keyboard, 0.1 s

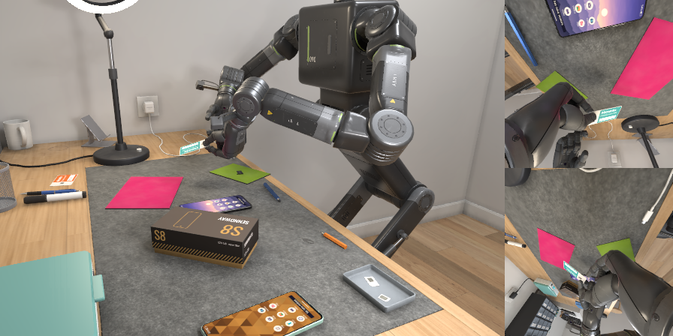R -123 236 1069, -24 4 -97, 3 100 3, 14, tips 15 26 124, 15 67 125, 7 44 74, -10 40 66, -22 40 59. L -116 272 978, -71 22 66, -32 -95 -3, 0, tips 17 -42 124, 17 -52 125, 6 -45 63, -10 -43 56, -22 -41 51. Camera 377, 0 32 95, 100 -1 0

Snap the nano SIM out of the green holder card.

R> x1
